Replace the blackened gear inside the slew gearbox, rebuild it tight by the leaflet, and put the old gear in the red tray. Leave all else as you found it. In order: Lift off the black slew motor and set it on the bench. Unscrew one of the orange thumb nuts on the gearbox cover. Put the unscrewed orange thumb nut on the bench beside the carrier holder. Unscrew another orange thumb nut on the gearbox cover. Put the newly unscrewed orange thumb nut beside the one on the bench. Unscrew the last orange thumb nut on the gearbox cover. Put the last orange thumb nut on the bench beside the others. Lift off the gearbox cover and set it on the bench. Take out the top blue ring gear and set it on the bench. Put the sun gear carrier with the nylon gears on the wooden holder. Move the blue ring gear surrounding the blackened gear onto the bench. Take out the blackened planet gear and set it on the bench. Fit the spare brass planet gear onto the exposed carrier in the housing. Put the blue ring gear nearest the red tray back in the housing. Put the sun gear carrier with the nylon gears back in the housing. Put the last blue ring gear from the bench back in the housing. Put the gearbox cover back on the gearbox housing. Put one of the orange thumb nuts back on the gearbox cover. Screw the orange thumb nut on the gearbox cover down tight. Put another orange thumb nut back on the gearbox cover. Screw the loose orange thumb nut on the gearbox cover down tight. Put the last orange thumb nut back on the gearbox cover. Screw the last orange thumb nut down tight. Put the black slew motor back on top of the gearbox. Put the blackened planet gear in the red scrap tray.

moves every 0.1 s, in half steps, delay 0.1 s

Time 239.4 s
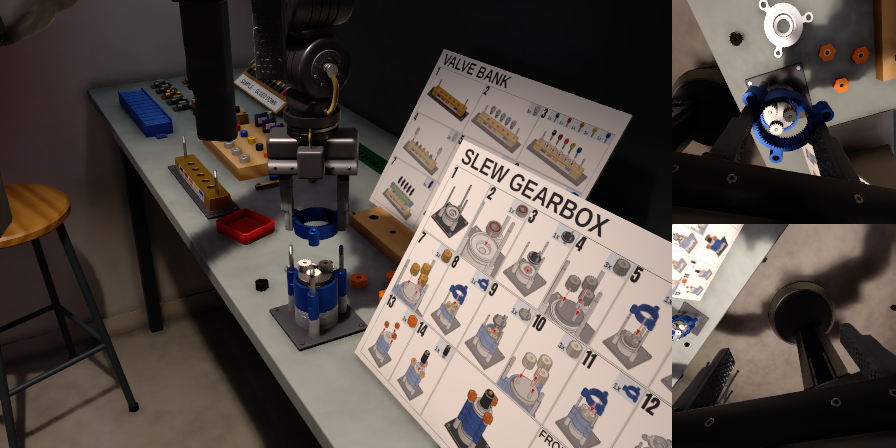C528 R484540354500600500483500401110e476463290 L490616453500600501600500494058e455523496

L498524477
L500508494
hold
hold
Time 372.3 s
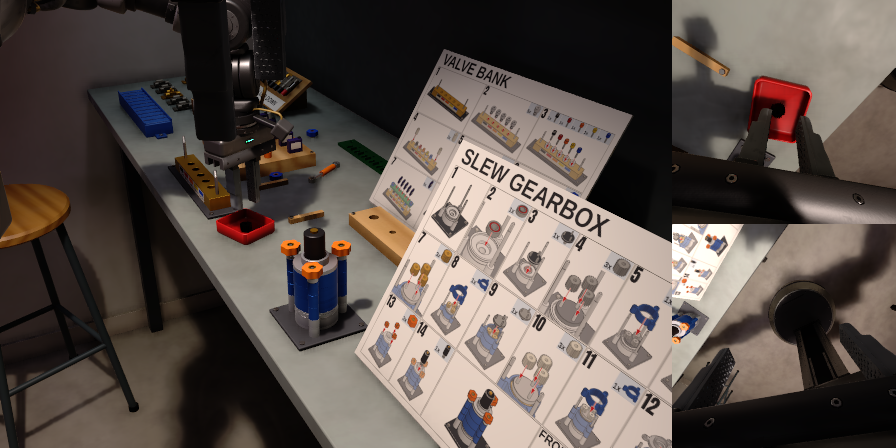C528 R484540354500600500483500401110e475463290 L460630512501600500433501426026e404539512

L523432441
L521442450
L514462465
L508474475
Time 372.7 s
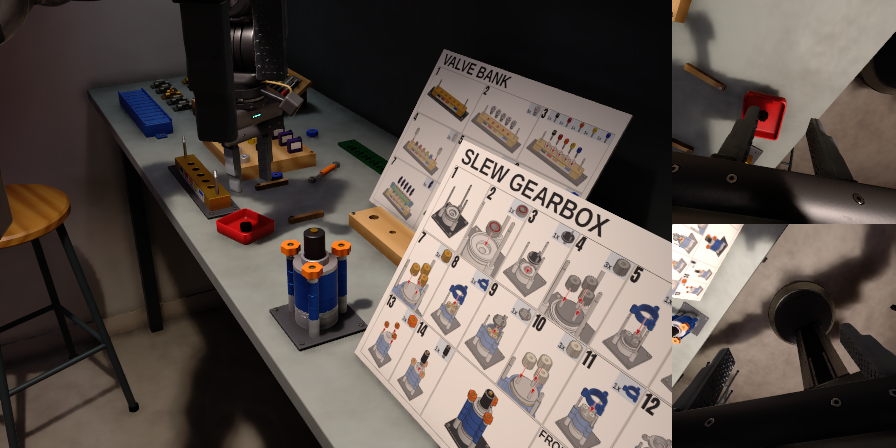C528 R484540354500600500483500401110e475463290 L464618502500600501433501426049e407537512

L504484485e506490500
L502490494e503492500
Le500496500
hold
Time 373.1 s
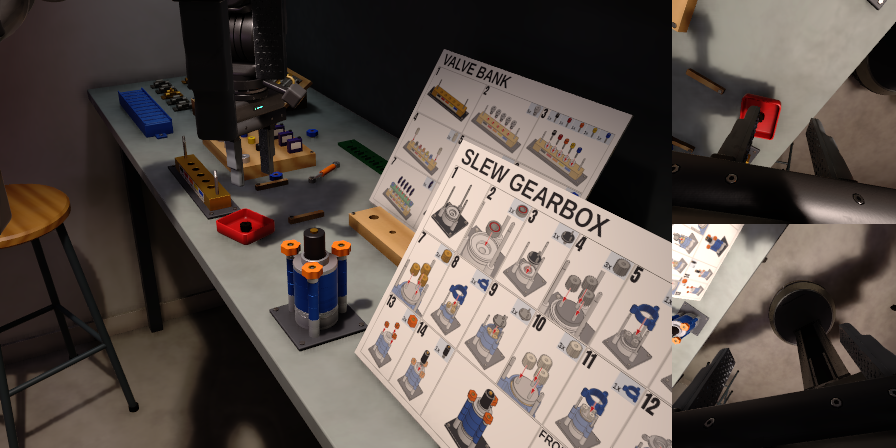C528 R484540354500600500483500401110e476462290 L465616500500600500433500426049e408535512

hold
hold
hold
hold
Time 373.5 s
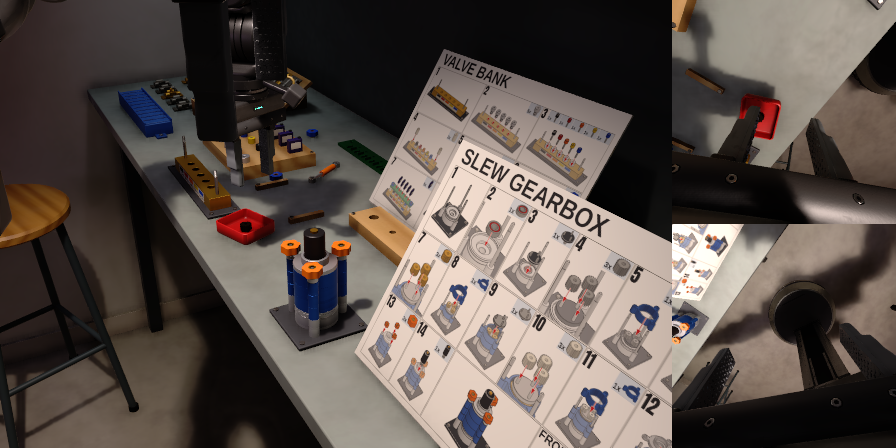C528 R484540354500600500483500401110e476462290 L465616500500600500433500426049e408536512

hold
hold
hold
hold
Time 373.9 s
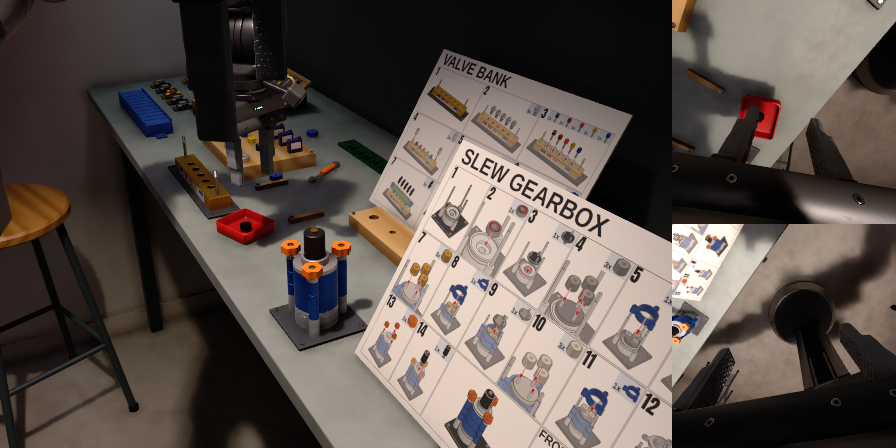C528 R484540354500600500483500401110e476462290 L465616500500600500433500426049e408536512

done
